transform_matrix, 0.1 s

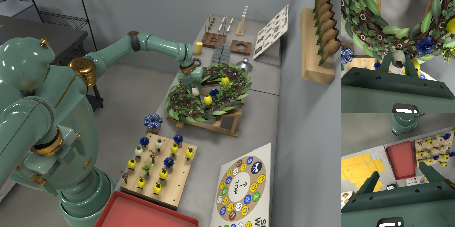R 307 -164 432, 0 0 -100, 0 100 0, 110. L 488 458 226, 34 -1 -94, 94 1 34, 33. Base. Camera 662 -338 971, -24 62 -75, 94 35 -1
right matrix: -1.000 0.000 -0.001 0.307 0.000 1.000 -0.001 -0.164 0.001 -0.001 -1.000 0.432; gripper: 0.110
left matrix: -0.006 0.939 0.343 0.488 1.000 0.009 -0.008 0.458 -0.010 0.343 -0.939 0.226; gripper: 0.033
base: 0.000 0.000 0.000

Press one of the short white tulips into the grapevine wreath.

right matrix: -1.000 0.000 0.000 0.307 0.000 1.000 0.000 -0.164 0.000 0.000 -1.000 0.432
left matrix: -0.006 0.939 0.343 0.490 1.000 0.009 -0.008 0.458 -0.010 0.343 -0.939 0.220; gripper: 0.028
